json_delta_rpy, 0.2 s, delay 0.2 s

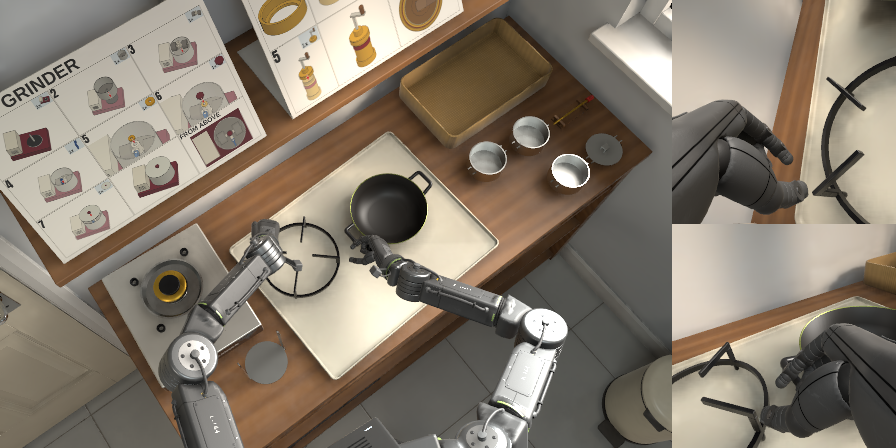R 603 -139 104, 28 69 -67, 93 -38 -1, 10, tips 12 23 105, 13 55 105, 5 37 63, -8 33 55, -18 33 50. L 680 55 124, 8 20 -98, -93 38 0, 9, tips 13 -24 105, 13 -55 106, 5 -37 62, -8 -34 55, -18 -33 50. Base. Camera 76 48 1629, 37 -10 -92, -28 -96 -1

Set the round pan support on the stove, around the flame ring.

{"right": {"position": {"x": 5.6, "y": 14.7, "z": -14.2}, "rotation": {"roll": -0.2, "pitch": 0.0, "yaw": 0.0}, "grip": 0.12}, "left": {"position": {"x": 1.7, "y": 3.9, "z": -21.6}, "rotation": {"roll": -0.4, "pitch": -0.1, "yaw": 0.0}}}
